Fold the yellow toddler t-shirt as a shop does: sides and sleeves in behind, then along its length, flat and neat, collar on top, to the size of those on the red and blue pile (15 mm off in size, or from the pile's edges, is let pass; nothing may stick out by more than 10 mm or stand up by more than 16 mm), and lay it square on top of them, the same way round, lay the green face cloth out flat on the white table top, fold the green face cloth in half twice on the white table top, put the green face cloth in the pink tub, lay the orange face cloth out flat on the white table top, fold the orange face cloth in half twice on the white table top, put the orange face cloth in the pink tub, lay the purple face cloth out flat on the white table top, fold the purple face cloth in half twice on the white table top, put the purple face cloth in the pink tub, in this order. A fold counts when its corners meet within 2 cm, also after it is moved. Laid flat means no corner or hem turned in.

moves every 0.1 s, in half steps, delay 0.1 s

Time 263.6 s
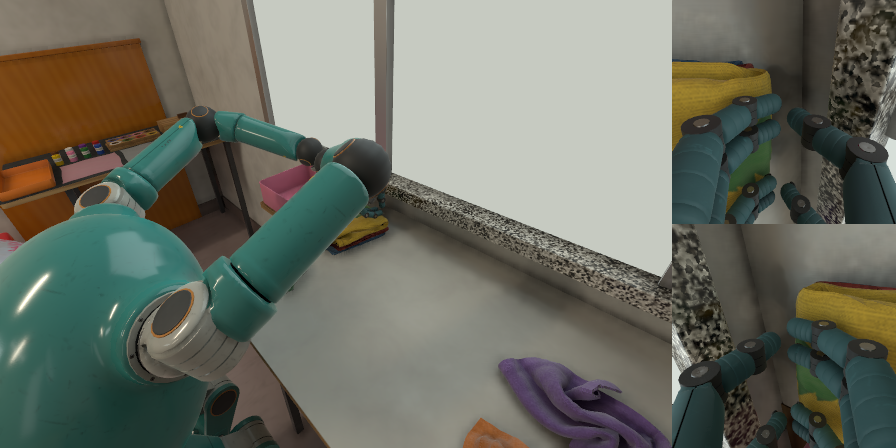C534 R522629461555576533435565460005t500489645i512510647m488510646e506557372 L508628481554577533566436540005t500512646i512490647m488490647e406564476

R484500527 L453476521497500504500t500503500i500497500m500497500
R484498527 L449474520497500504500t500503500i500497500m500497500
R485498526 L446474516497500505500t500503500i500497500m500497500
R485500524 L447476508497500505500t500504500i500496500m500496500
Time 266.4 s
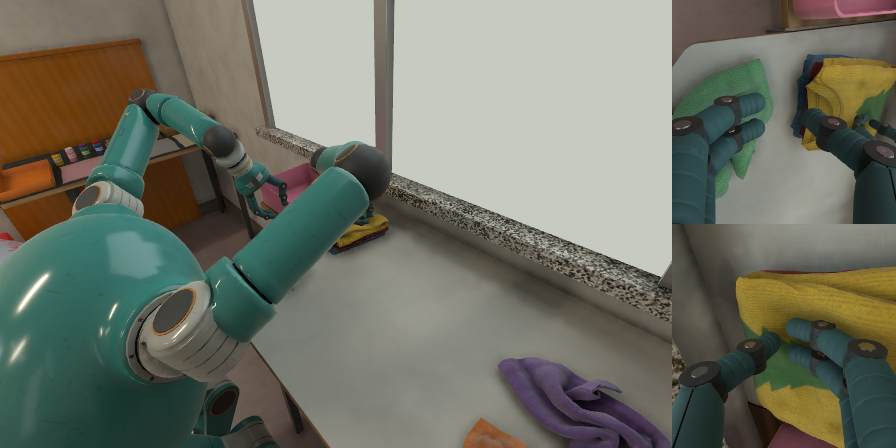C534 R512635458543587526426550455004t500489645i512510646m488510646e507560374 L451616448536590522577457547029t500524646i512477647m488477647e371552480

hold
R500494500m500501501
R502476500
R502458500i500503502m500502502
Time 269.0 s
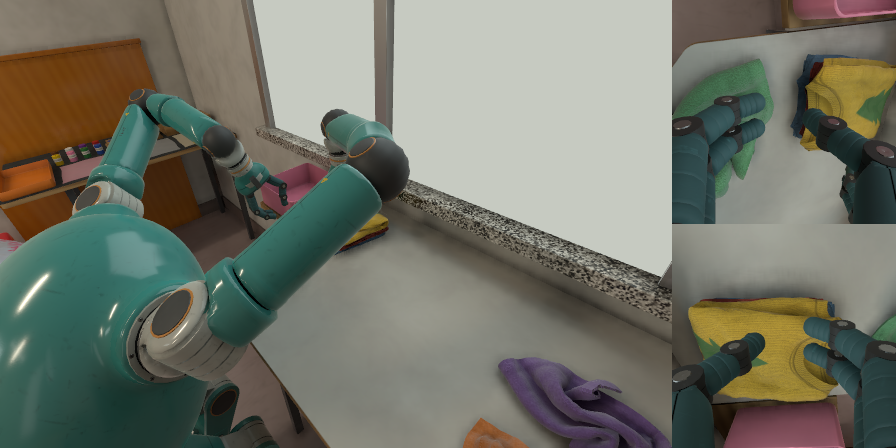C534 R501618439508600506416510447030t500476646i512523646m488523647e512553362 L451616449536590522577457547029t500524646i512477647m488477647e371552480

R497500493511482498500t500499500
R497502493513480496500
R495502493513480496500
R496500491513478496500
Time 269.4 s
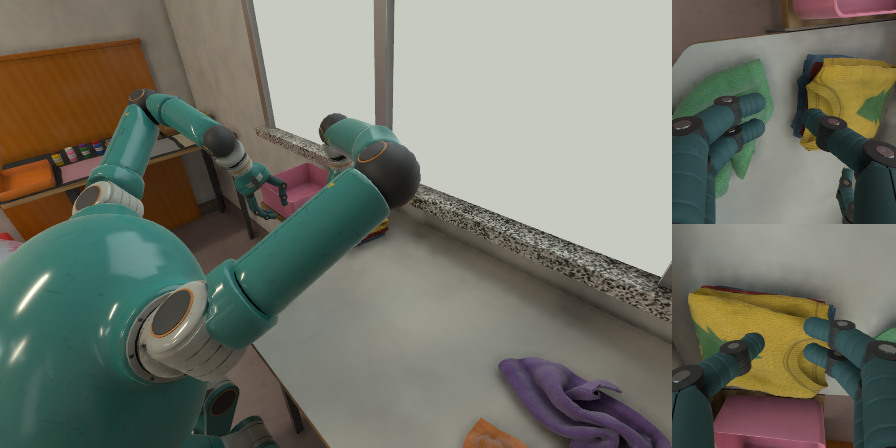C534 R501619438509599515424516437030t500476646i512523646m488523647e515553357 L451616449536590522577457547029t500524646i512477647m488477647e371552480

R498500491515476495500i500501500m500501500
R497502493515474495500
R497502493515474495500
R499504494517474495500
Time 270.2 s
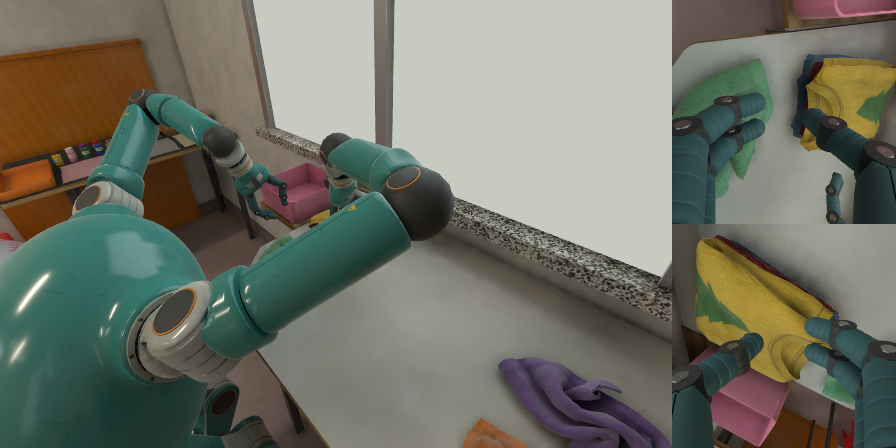C534 R499620436504592540455538419032t500475646i512524647m488524647e522556342 L451616449536590522577457547029t500524646i512477647m488477647e371552480

R501508496517472495500i500501500m500501500
R501508496518470493500
R501508496520470494500
R501508496519470496500
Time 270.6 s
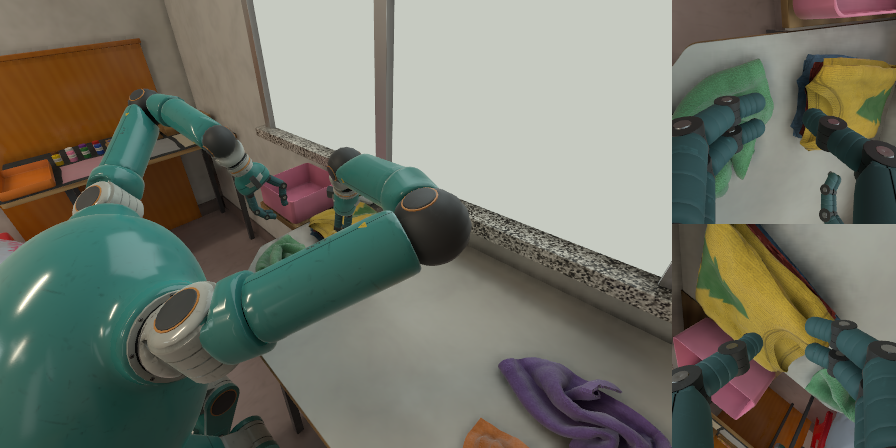C534 R499621435497586552476550417033t500475646i512525647m488525647e525561334 L451616449536590522577457547029t500524646i512477647m488477647e371552480

R502508498517470495500t500499500
R502510498517472495500
R502510498517472495500
R502510498517472495500
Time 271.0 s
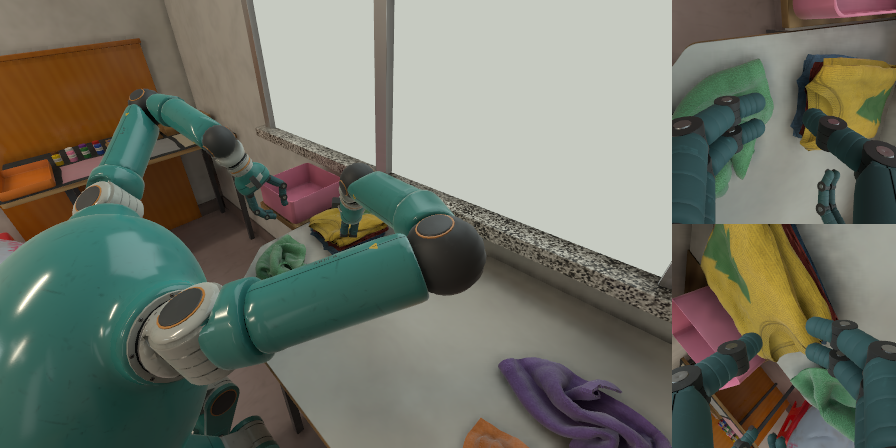C534 R499623434487578561496561421034t500474646i512525647m488525647e528566327 L451616449536590522577457547029t500524646i512477647m488477647e371552480

R502510500515474495500i500501500m500501500e505518483
R502512500515476495500e505518485
R502512498515476495500e505524485
R502512498513476494500e504524489
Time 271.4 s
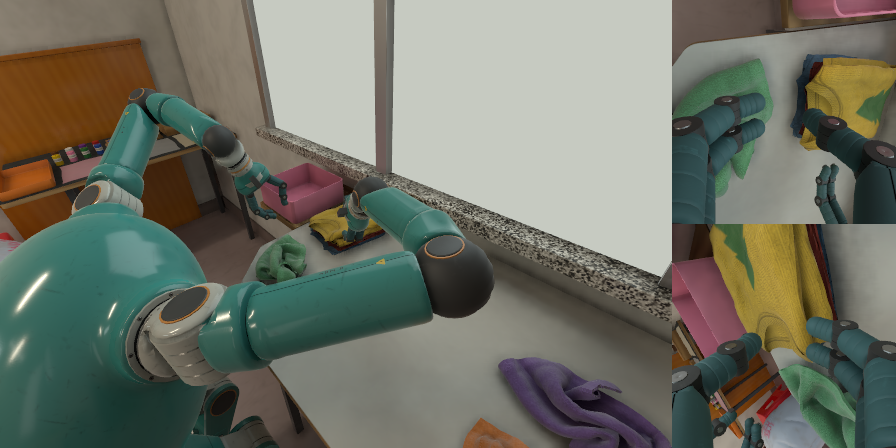C534 R499625435477571567514570430035t500474646i512525647m488525647e529571323 L451616449536590522577457547029t500524646i512477647m488477647e371551480

R502512500513478496500t500499500
R502512502511482496500
R500516502509486498500
R495522507
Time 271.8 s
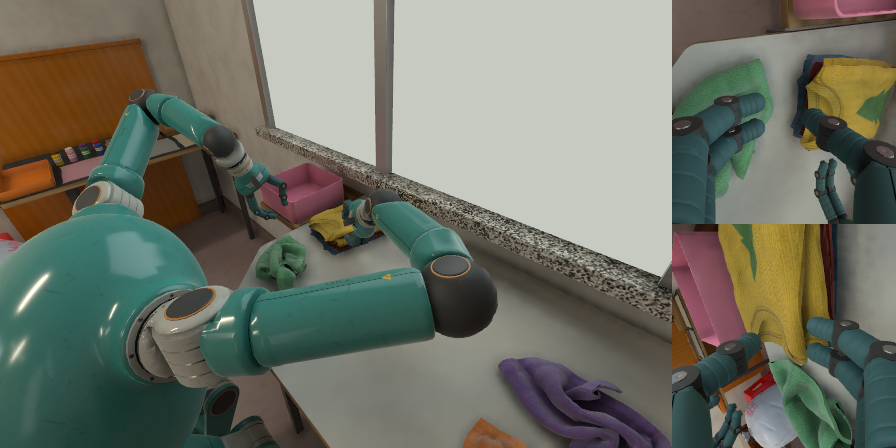C534 R499628434468566568526575440036t500473646i512526647m488526647e530576321 L451616449536590522577457547029t500524646i512477647m488477647e371552480

R493528513
R491524513
R494514511
R493506513
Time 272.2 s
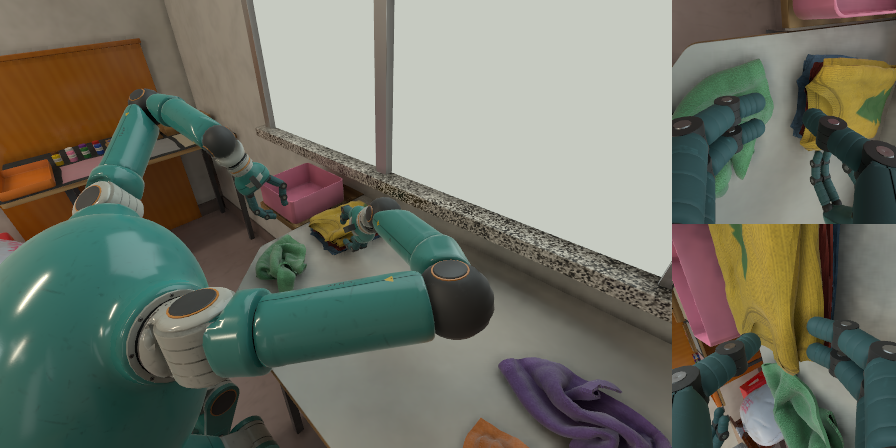C534 R498633437466564569528577442036t500473646i512526647m488526647e531580324 L451616449536590522577457547029t500524646i512477647m488477647e371552480

R493504515
R493502517
R493500517
R493500517
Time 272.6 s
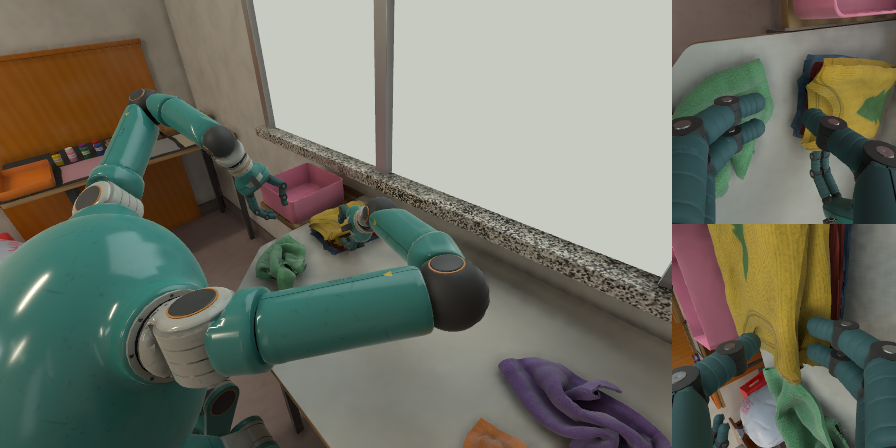C534 R496634440466564569528577442036t500473646i512526647m488526647e530580327 L451616449536590522577457547029t500524646i512477647m488477647e371552480

R493502517
R493502517
R495500515
R495500513
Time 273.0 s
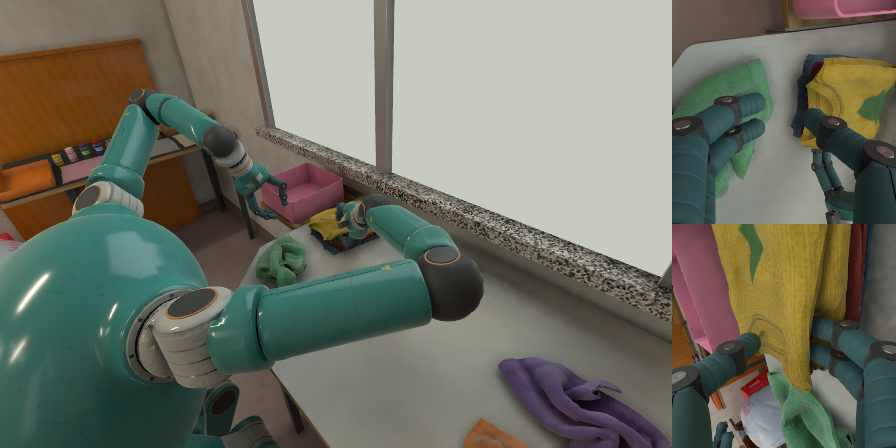C534 R494634443466564569528577442036t500473646i512526647m488526647e530580331 L451616449536590522577457547029t500524646i512477647m488477647e371552480

R495502513
R496508507
R499512504
R500514500
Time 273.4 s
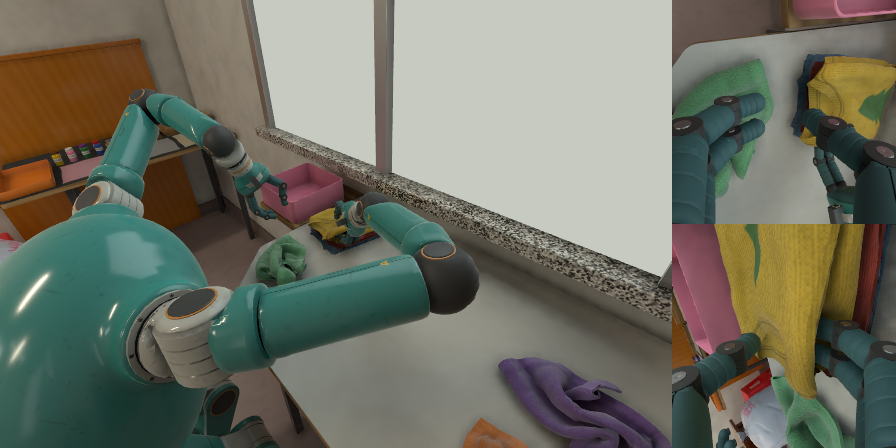C534 R493634446466564569528576442036t500473646i512526647m488526647e530581334 L451616449536590522577457547029t500524646i512477647m488477647e371552480

R500512500i500501500m500501500
hold
R500506500
hold
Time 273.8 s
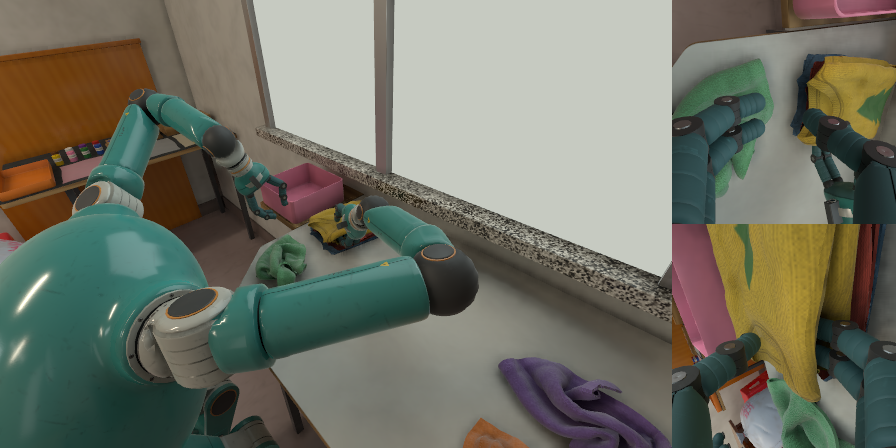C534 R493636446466564569528577442035t500473646i512525646m488524646e530582334 L451616448536590522577457547029t500524646i512477647m488477647e371552480

Ri500502501m500503501
Ri500503501
hold
Rm500504501
Ri500503501
hold
Ri500503501
Rm500504501
Ri500503500
hold
R500500500
R500492500m500504501
R498484500i500503501
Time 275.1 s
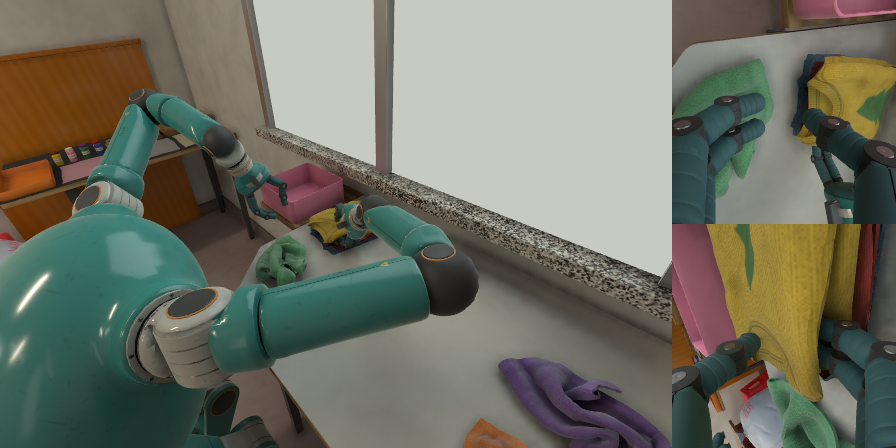C534 R493636446466564569528577442036t500473646i512526646m488526647e530581334 L451616448536590522577457547029t500524646i512477647m488477647e371552480

R498476502
R500472500e498482498
R502472498i500499500m500499500
R503478495i500498499m500498499
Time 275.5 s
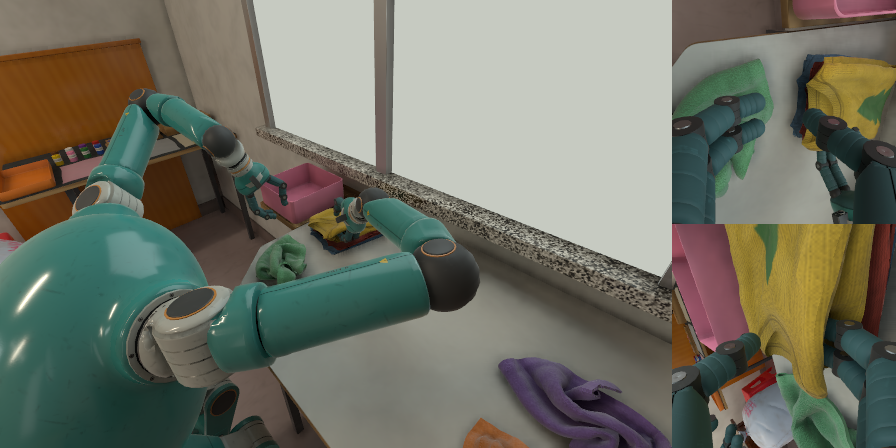C534 R493631446466564569528577442039t500473646i512529647m488529647e530579334 L451616449536590522577457547029t500524646i512477647m488477647e371552480

R504484491i500497499m500497499
R505490487
R505494483
R508498481
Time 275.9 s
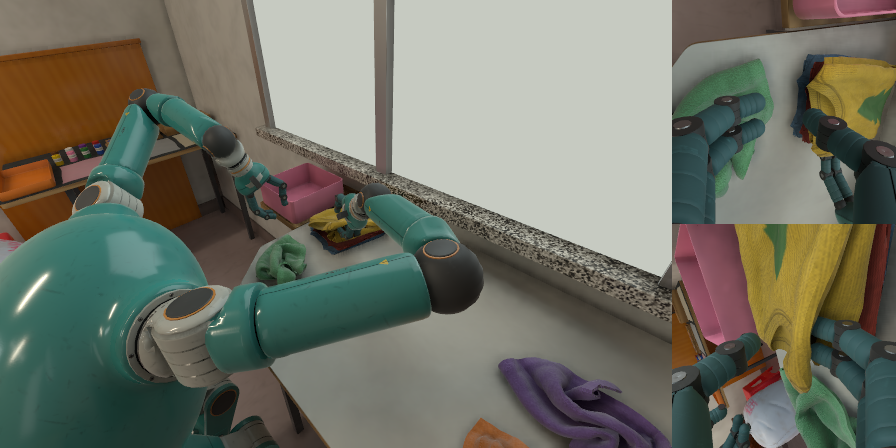C534 R494628443466564569528577442037t500473646i512526646m488527647e530577331 L451616449536590522577457547029t500524646i512477647m488477647e371552480

R510500482
R508500481
R510498482
R510496480
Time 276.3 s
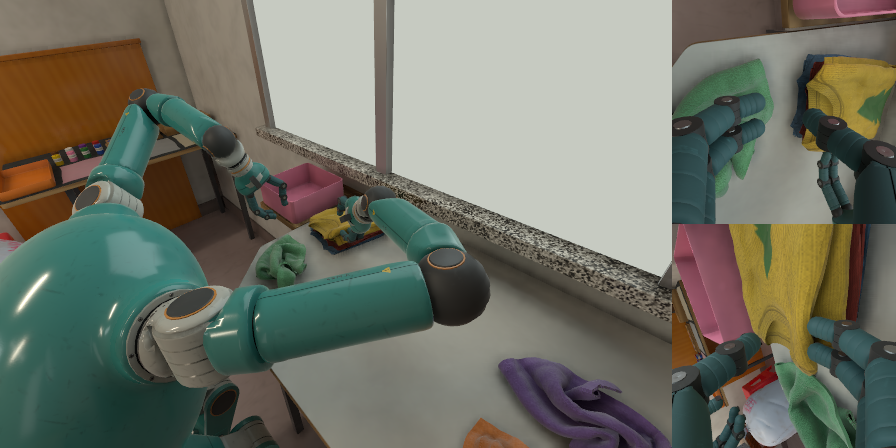C534 R496627439466564569528577442037t500473646i512526646m488526647e530577327 L451616449536590522577457547029t500524646i512477647m488477647e371552480

R511496478
R511492476
R511488478
R507490483
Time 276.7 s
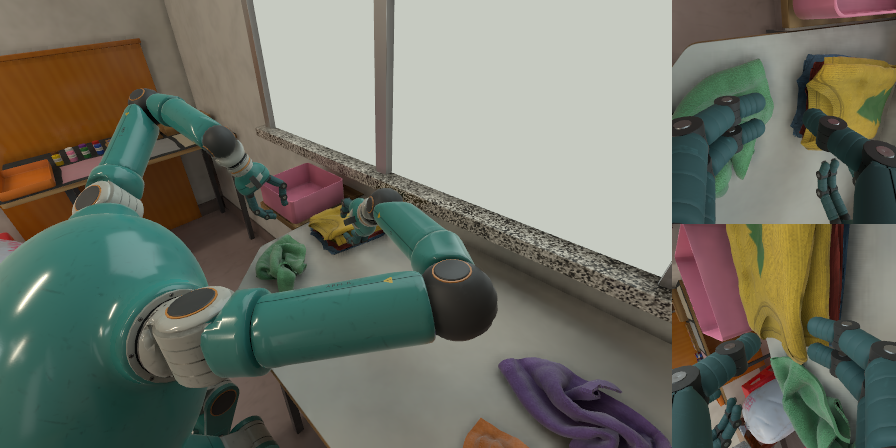C534 R499626434466564569528577442037t500473646i512526646m488526647e530577321 L451616449536590522577457547029t500524646i512477647m488477647e371552480

R504496493
hold
hold
hold
R500496502494500499500
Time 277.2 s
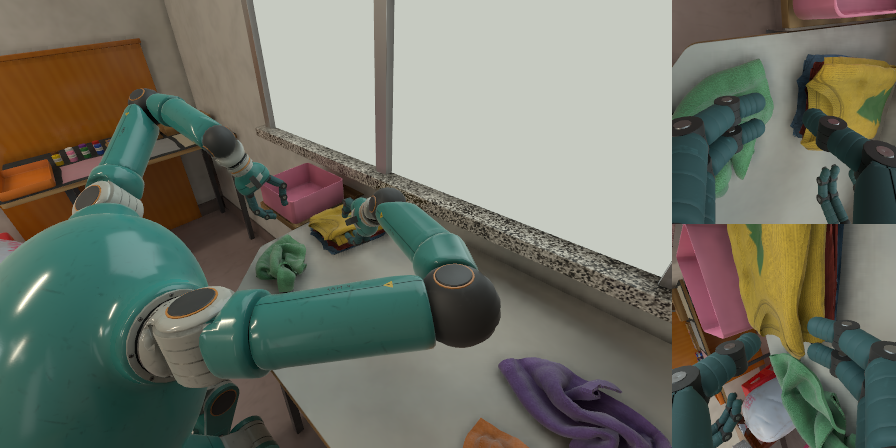C534 R499625433466564569528577442037t500473646i512526646m488526647e530577319 L451616449536590522577457547029t500524646i512477647m488477647e371552480

R500492502486504497500
R499490504482506496500
R497490505480508496500
R496490507476508495500
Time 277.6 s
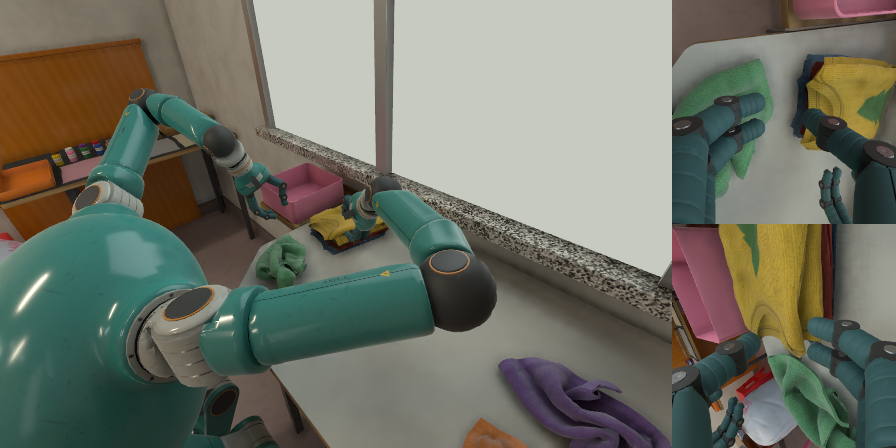C534 R499623433470572563528570434037t500473646i512526646m488526647e530574322 L451616449536590522577457547029t500524646i512477647m488477647e371552480

R496490511474508495500e491468545
R495492515473508495500e488464553
R495494517473510495500
R494494519471510494500
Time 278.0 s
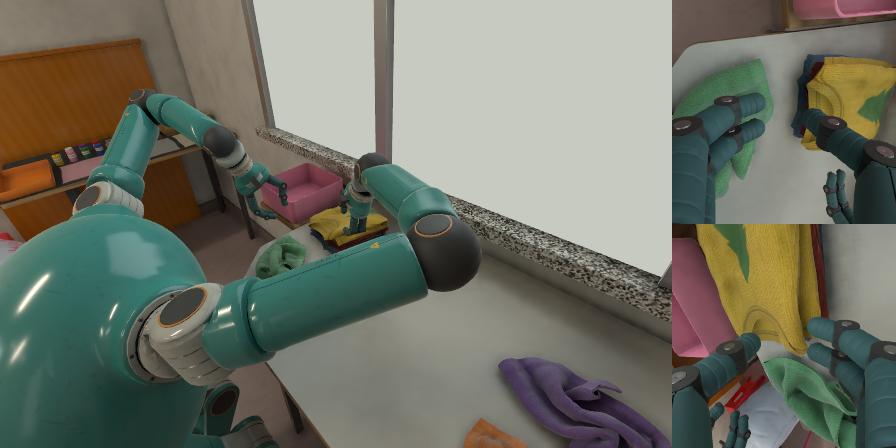C534 R499622436477584550525554420037t500473646i512526646m488526646e528567331 L451616449536590522577457547029t500524646i512477647m488477647e371552480

R494496521471510494500
R493498525470510496500
R493500527471510494500
R493500527471510492500
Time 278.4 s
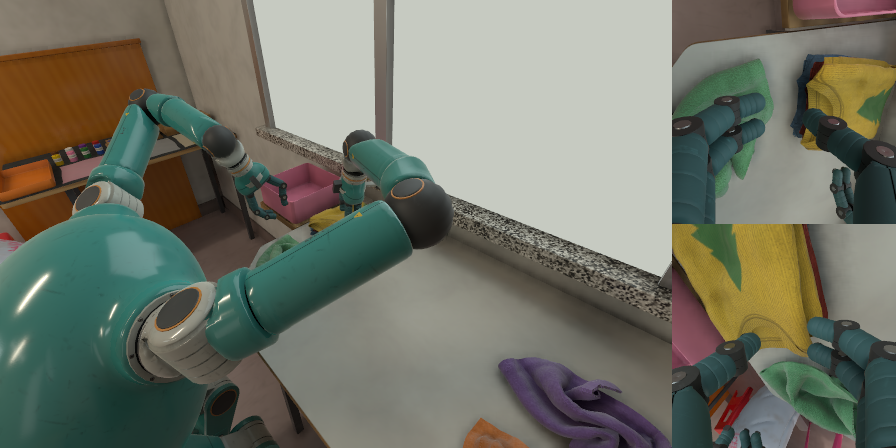C534 R498621440483594531520534408037t500473646i512526646m488526646e523562346 L451616449536590522577457547029t500524646i512477647m488477647e371552480

R494502529473512493500
R493506533477514491500
R494508540480514490500
R494510542482514490500
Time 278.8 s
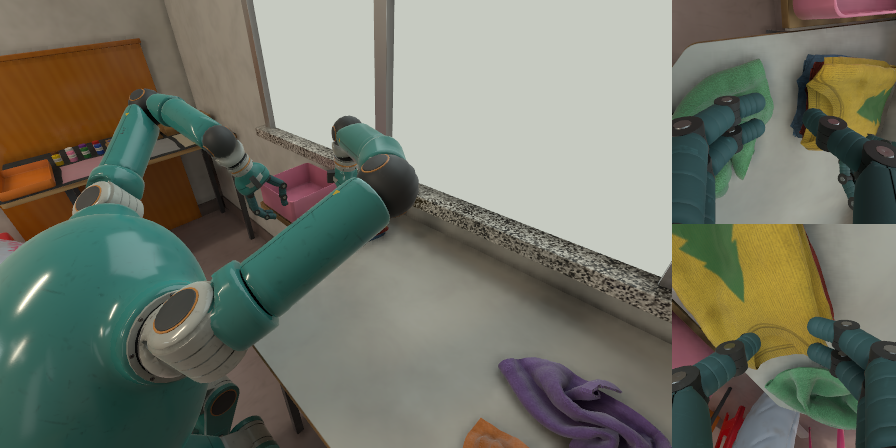C534 R497622446492599514513515402037t500473646i512526646m488526646e515560362 L451616449536590522577457547029t500524646i512477647m488477647e371552480

R494514542483514493500
R497514536485512493500
R496510530487508493500
R496506518
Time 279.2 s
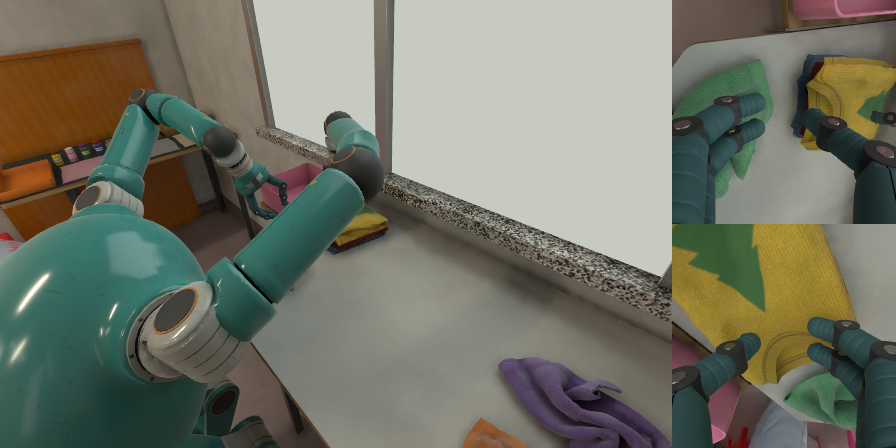C534 R496624455499600502504502400037t500473646i512526646m488526646e504562377 L451616449536590522577457547029t500524646i512477647m488477647e371552480

R499502506498502498500
R502500500
hold
R500500500 Lt500501500i500499500
R498496491502502500500 L504500509500506502500
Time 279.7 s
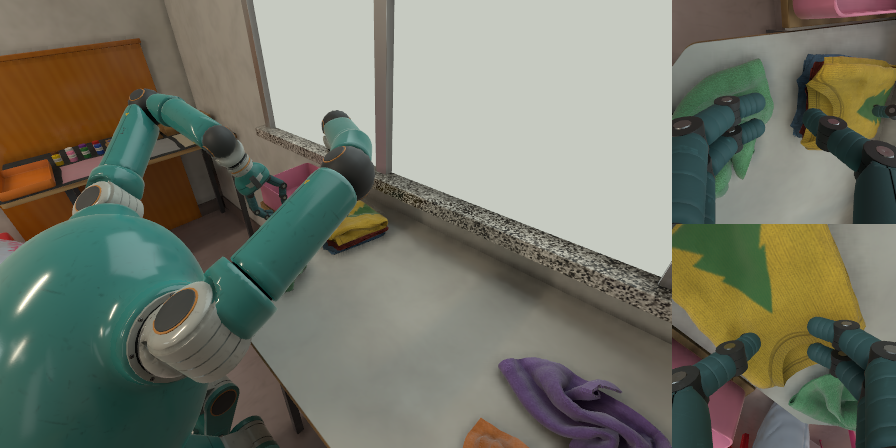C534 R495625456500600500502500400037t500473646i512526646m488526646e501563381 L451616448536590522577457547029t500524646i512477647m488477647e371552480

R498492481502504498500 L509500516499514504500t500502500i500498500m500499500
R497490475502506498500 L513500519497518504500
R495490473502508498500 L514500521498518502500m500498500
R494488468503510496500 L516500524500520502500
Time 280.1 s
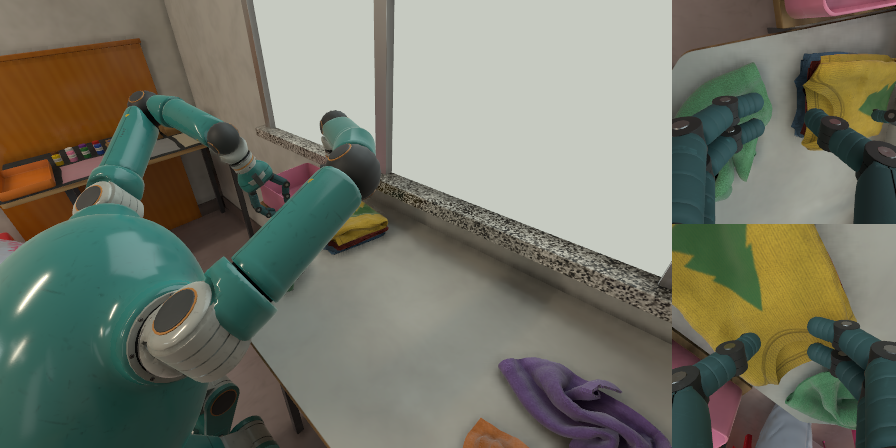C534 R495623453501600501500501400037t500473646i512526646m488526646e504561377 L452616451536591518582459541032t500525646i512476647m488477647e370553481

R493488464501510496500 L518500524499522504500t500501500i500498500m500498500
R493488464502510498500 L519500526497524504500
R493488462502510498500 L519500526497524504500t500502499m500498499
R494490458503512496500e512472462 L522500525499526504500e506502501
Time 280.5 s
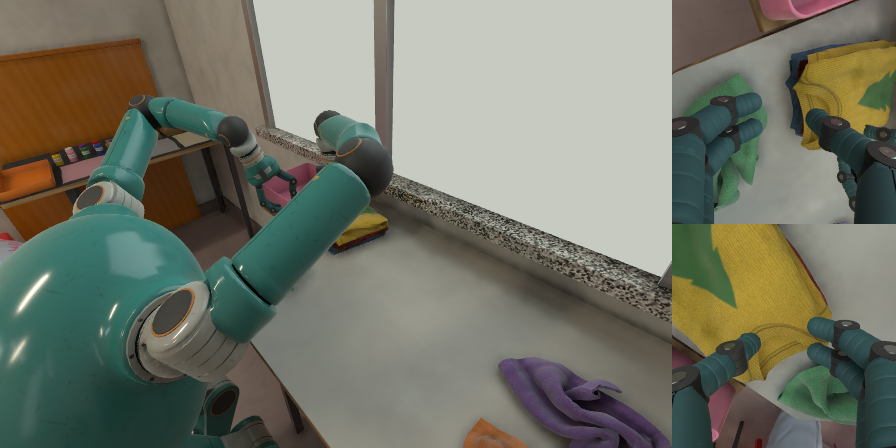C534 R494621445504600504492504400037t500473646i512526646m488526646e508556370 L456616456536592511588462528034t500526646i512474647m488475647e368556482

R492490458503512496500 L522502525499528506500t500502500i500498500m500498500
R492492456503514496500 L524500525497530504500t500502500m500498500
R492492456505516497500i500501500 L524502525497530504500t500502500i500497499m500498500
R493494454505518497500 L524502523499530506500t500502500m500498500
